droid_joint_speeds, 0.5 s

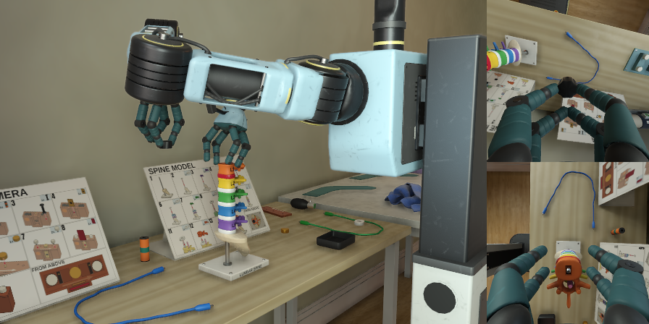R joints 82 11 -74 89 -93 85 -105, 447 92 300, -1 34 -94, 100 2 0, 58, tips 19 -37 131, 19 37 131, -19 37 131, -19 -37 131. L joints 107 68 -87 112 -81 102 145, 439 298 368, 8 2 -100, -19 98 0, 21, tips 18 18 130, 19 -19 130, -19 -5 126, -19 5 126. Torso joints 717. Base. Camera -386 934 466, 66 -73 -15, -74 -67 -1

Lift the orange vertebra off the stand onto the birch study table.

[-0.02, 0.01, -0.02, 0.01, -0.01, -0.02, 0.00, 0.86, 0.000, 0.042, -0.006, 0.000, -0.057, -0.012, 0.000, -0.057, -0.012, 0.000, 0.055, -0.011, 0.00, 0.00, 0.00, 0.00, 0.00, 0.00, 0.00, 0.95, 0.000, 0.002, 0.003, -0.002, -0.001, -0.001, 0.000, 0.000, 0.000, 0.000, 0.000, 0.000, 0.000, 0.000, 0.000, 0.000]
